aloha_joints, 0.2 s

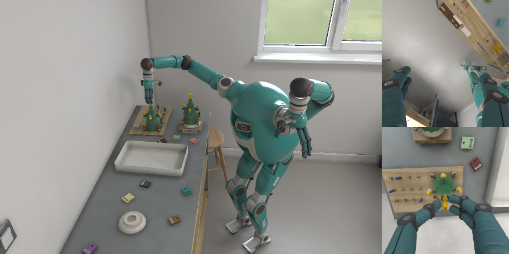R joints 90 101 -55 87 105 -101 -38, 454 -495 205, 2 3 -100, 63 77 4, 15, tips 0 -17 146, 12 15 146, -12 15 147. L joints 18 143 4 57 -43 115 -103, 358 513 434, 0 0 -100, 0 -100 0, 126, tips 0 75 145, 12 -74 147, -12 -74 147. Torso joints 429. Base. Camera 1214 1164 1180, -45 -71 -55, -84 55 -3
[0.315, 2.499, 0.072, 0.997, -0.746, 2.007, -1.797, 1.00, 0.000, 0.075, 0.145, 0.012, -0.074, 0.147, -0.012, -0.074, 0.147, 1.578, 1.765, -0.963, 1.522, 1.834, -1.771, -0.663, 0.12, 0.000, -0.017, 0.146, 0.012, 0.015, 0.146, -0.012, 0.015, 0.147, 0.429, 0.000, 0.000, 0.000]

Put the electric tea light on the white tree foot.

[0.315, 2.499, 0.072, 0.997, -0.745, 2.007, -1.797, 1.00, 0.000, 0.075, 0.145, 0.012, -0.074, 0.147, -0.012, -0.074, 0.147, 1.605, 1.752, -0.946, 1.493, 1.825, -1.818, -0.660, 0.12, 0.000, -0.017, 0.146, 0.012, 0.015, 0.146, -0.012, 0.016, 0.147, 0.429, 0.000, 0.000, 0.000]
